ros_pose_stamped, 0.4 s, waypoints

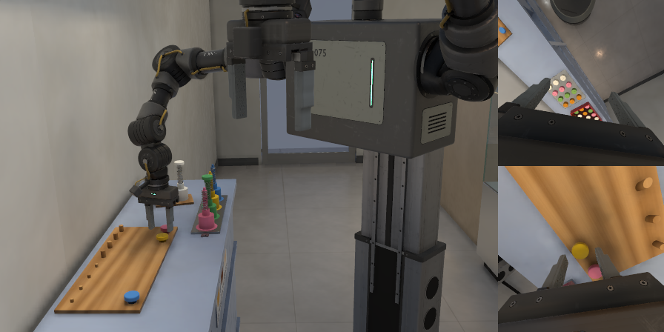R 296 -534 59, 0 0 -100, 45 -89 0, 52. L 576 236 524, 0 0 -100, 0 100 0, 110. Base. Camera 1051 741 657, -63 -73 -28, -75 66 -3
right_pose: {position: {x: 0.2960, y: -0.5340, z: 0.0587}, orientation: {x: 0.973, y: 0.230, z: 0.002, w: 0.000}}
right_gripper: {position: 0.0522}
left_pose: {position: {x: 0.5757, y: 0.2358, z: 0.5244}, orientation: {x: 0.000, y: -1.000, z: 0.000, w: 0.000}}
left_gripper: {position: 0.1100}
base: {forward: 0.0000, left: 0.0000, turn_left: 0.000}

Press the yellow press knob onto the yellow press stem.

right_pose: {position: {x: 0.2954, y: -0.5339, z: 0.0295}, orientation: {x: 0.973, y: 0.230, z: 0.001, w: 0.000}}
left_pose: {position: {x: 0.5758, y: 0.2359, z: 0.5243}, orientation: {x: 0.000, y: -1.000, z: 0.000, w: 0.000}}
base: {forward: -0.0001, left: 0.0000, turn_left: 0.000}
